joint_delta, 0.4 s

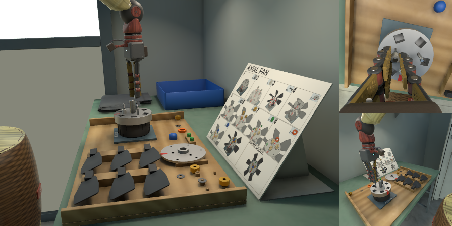R joints -16 7 25 95 0 52 6, 548 147 168, 0 -1 -100, 17 -99 1, 13. Torso joints 146. Base. Camera 416 -909 387, 23 93 -28, 97 -24 -3

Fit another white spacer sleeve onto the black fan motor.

R499501502502500496501498 B500500500
